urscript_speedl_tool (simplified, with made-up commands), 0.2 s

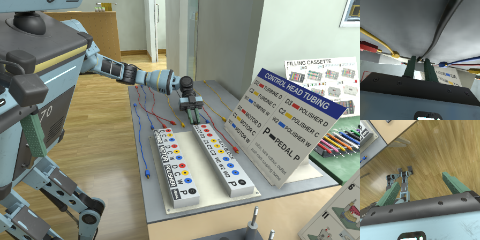R -228 214 241, 0 100 0, -8 0 -100, 110. L 73 509 953, 18 57 -80, 97 1 23, 23. Base. Camera 525, 0 47 88, 100 -1 0

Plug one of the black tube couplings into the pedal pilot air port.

right: speedl(in_tool([0.000, 0.000, 0.000, 0.00, 0.00, 0.00]), a=5)
right: rq_move(0)
left: speedl(in_tool([0.001, 0.001, -0.002, -0.02, 0.02, 0.02]), a=5)
left: rq_move(255)
set_base([0.000, 0.000, 0.00])
